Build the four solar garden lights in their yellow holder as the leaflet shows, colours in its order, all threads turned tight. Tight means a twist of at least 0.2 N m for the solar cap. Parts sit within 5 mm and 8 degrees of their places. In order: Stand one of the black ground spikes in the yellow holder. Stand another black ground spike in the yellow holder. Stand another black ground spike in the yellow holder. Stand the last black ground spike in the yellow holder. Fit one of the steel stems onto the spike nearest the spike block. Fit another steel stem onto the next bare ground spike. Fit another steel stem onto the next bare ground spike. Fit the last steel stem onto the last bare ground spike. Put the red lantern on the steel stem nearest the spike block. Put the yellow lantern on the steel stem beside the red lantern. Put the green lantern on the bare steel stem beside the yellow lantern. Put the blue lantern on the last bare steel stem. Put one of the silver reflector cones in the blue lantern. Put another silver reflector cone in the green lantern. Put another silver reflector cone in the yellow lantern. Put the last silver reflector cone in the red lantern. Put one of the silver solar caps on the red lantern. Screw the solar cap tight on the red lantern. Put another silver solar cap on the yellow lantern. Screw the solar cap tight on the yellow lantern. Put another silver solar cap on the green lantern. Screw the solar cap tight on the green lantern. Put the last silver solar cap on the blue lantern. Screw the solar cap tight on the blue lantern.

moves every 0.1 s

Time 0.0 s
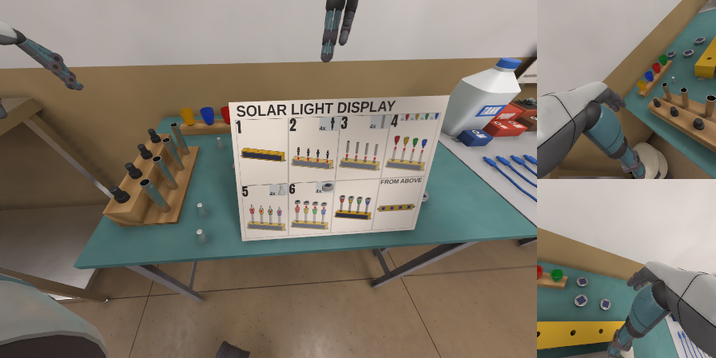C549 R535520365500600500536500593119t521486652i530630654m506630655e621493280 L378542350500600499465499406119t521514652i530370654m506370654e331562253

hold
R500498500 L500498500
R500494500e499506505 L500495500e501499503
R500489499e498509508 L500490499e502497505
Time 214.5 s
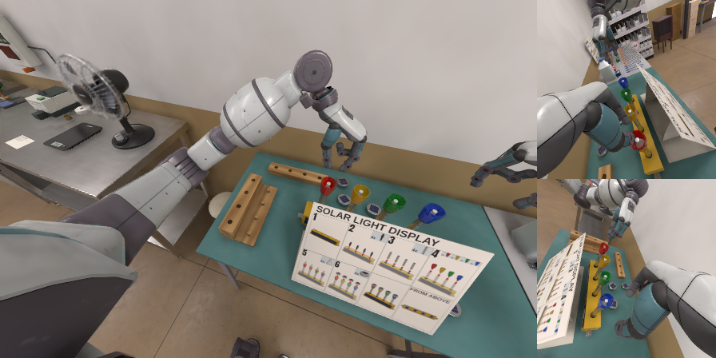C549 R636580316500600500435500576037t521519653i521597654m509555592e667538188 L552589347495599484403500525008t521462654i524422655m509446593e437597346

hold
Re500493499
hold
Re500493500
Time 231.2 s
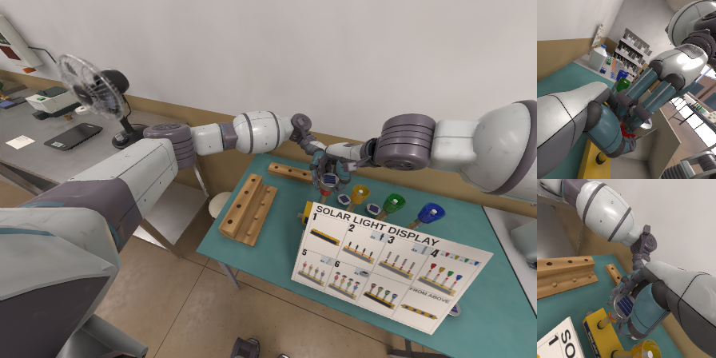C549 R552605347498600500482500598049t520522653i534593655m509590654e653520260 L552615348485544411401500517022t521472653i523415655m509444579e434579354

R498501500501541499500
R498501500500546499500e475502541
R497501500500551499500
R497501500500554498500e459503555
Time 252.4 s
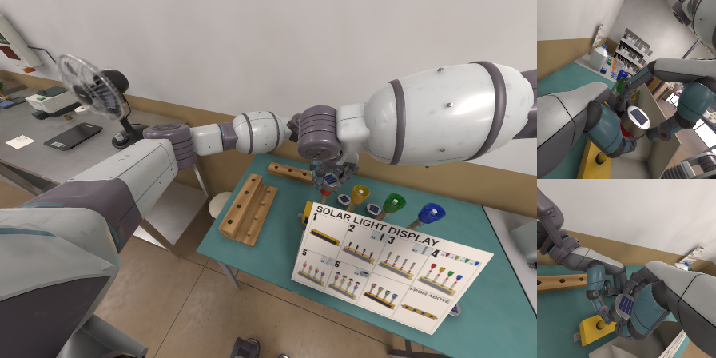C549 R552605347501600502590498543059t521518653i534598655m508597654e625514293 L552615348485544411401500516022t522471653i523415655m509444579e434579354

R500500500500494500500i500499500e503495496
R501500500500478501500
R501499500500470501500t501503500i499496499m501498500e521492477
R502500498500480500500t500507500i499494499m501495500
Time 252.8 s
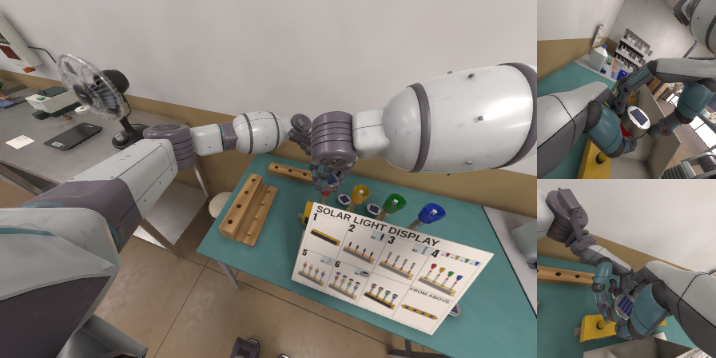C549 R552605347501600501574499567056t521519653i534596655m509596654e630512288 L552615348485544411401500516022t522471653i523415655m509444579e434579354

Rt500510500i499494500
Rt500499500i500501500m500495500
Rt500502500i500499500m500499500 Lt504475494
Rt501512498i499494499m500495498
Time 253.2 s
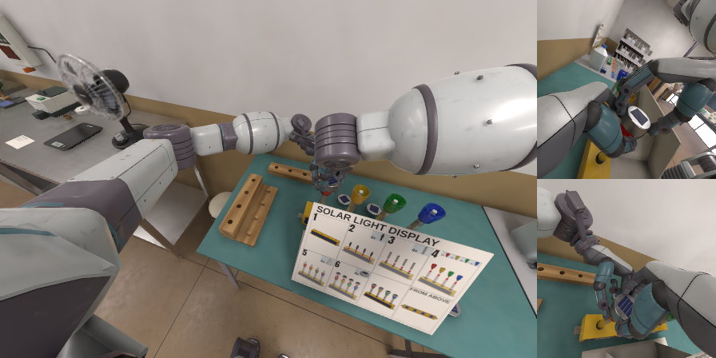C549 R552605347501600501572499569053t521521653i534595655m509593655e632511286 L552616348485544411401500516022t522471653i523415655m509444579e434579354

Rt502524496i499489498m499491497
Rt502526495i499488498m499489497
R500500500500507500500t502526495i499486498m499488497
R499500501500523500500m500488497
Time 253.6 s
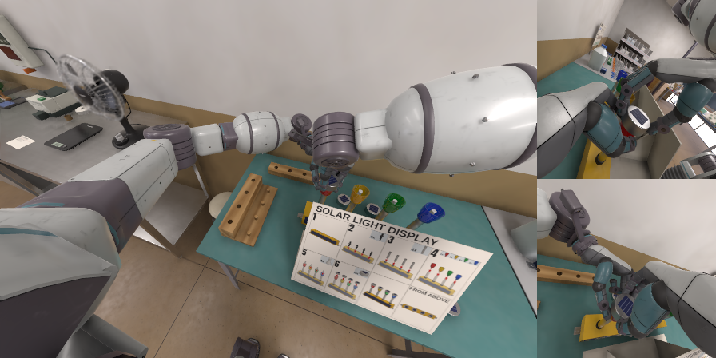C548 R552605347500600502578499563049t520523653i534593654m508591654e631512288 L552615348485544411401500516022t522471653i523415655m509444579e434579355

R498501501500530500500e479507522
R498501501500519499500t506526495
hold
Rt511526495
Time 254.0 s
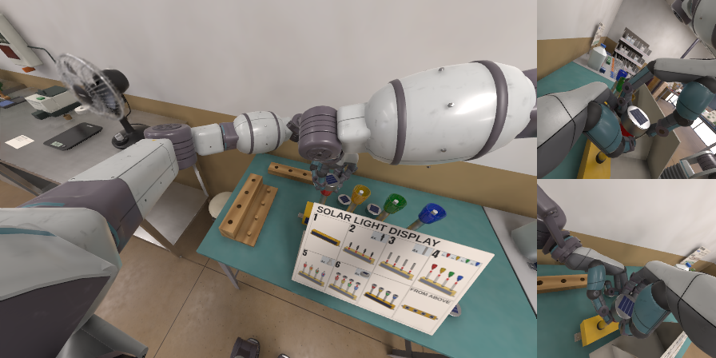C549 R552605347501600502590498544048t515524653i535592654m509592654e626513293 L552615348484544411402500517021t521470653i523414655m509444579e435579354

hold
Rt512526495
hold
L500500502
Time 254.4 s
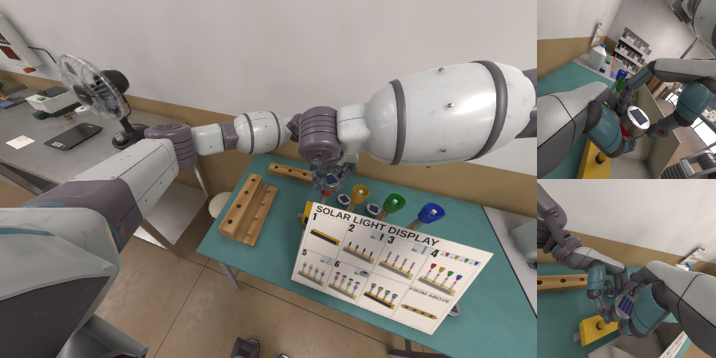C549 R552605347501600502590498544048t516524653i535592655m509592654e625513293 L552615348484544412402500518021t520470653i523414655m509444579e435579354

Rt512526495i497487498 Lt507476494i503527491
hold
Rt513526494
L500500501
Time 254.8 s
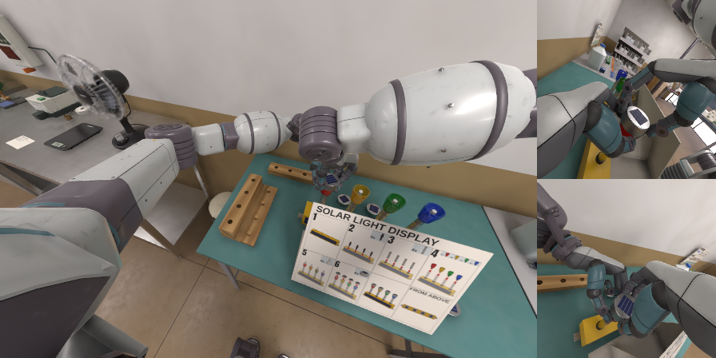C549 R552605347501600502589498545048t518524653i535593655m509592654e625513293 L552615348484544412402500518021t520470653i522414655m509444579e435579354

Rt511522496i497488498m499489498 Lt506479495i503523493
Rt504509499i499495499m500495499 Lt503491499i501510498
Rt499500500i500499500m501500500 Lt500501500i500499500
Rt499499500i500501500m500501500
Rt500499500
